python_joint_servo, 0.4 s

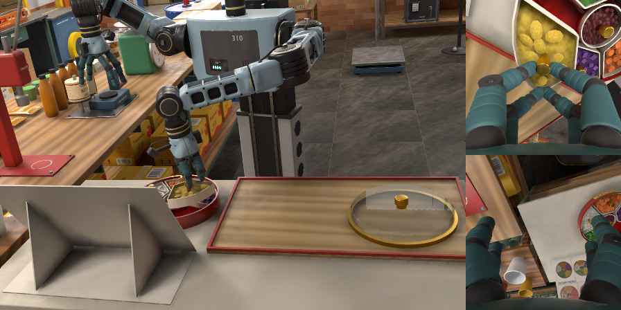R joints 4 118 18 121 -55 93 125, 351 -321 330, 0 0 -100, 0 100 0, 112, tips 19 -66 131, 19 66 131, -19 66 131, -19 -66 131. L joints 92 17 -99 75 -84 89 -74, 506 69 127, -10 9 -99, -67 -75 0, 9, tips 18 12 129, 19 -13 130, -19 -5 130, -19 5 130. Torso joints 714. Base. Camera 1523 802 751, -78 -47 -42, -46 88 -12
right.servo_j([0.072, 2.060, 0.312, 2.106, -0.957, 1.624, 2.184])
right.gripper.move(0.112)
right.move_thumb(0.019, -0.066, 0.131)
right.move_index(0.019, 0.066, 0.131)
right.move_middle(-0.019, 0.066, 0.131)
right.move_ring(-0.019, -0.066, 0.131)
left.servo_j([1.604, 0.297, -1.732, 1.308, -1.463, 1.562, -1.299])
left.gripper.move(0.009)
left.move_thumb(0.018, 0.012, 0.129)
left.move_index(0.019, -0.013, 0.130)
left.move_middle(-0.019, -0.005, 0.130)
left.move_ring(-0.019, 0.005, 0.130)
torso.move(0.714)
base.move(0.000, 0.000, 0.000)

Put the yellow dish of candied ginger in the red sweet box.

right.servo_j([0.073, 2.059, 0.312, 2.107, -0.956, 1.624, 2.184])
left.servo_j([1.551, 0.209, -1.751, 1.231, -1.507, 1.505, -1.370])
left.gripper.move(0.000)
left.move_thumb(0.019, -0.016, 0.112)
left.move_index(0.019, 0.030, 0.094)
left.move_middle(-0.019, 0.034, 0.093)
left.move_ring(-0.019, -0.035, 0.093)
